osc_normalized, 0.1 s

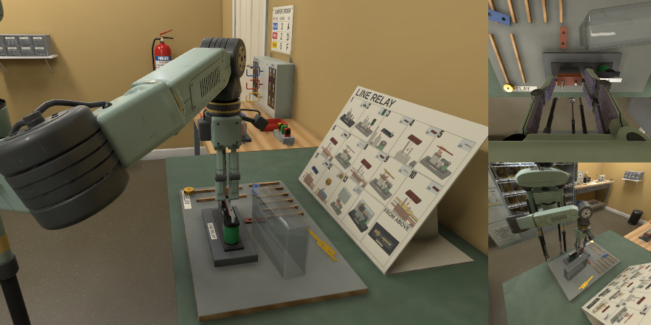R 625 132 964, 0 0 -100, 28 -96 0, 50. Base. Camera 696 -510 1266, -5 93 -37, 100 5 1

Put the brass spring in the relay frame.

[0.013, -0.001, 0.042, 0.000, 0.000, -0.007, 0.17, 0.000, 0.000, 0.000]
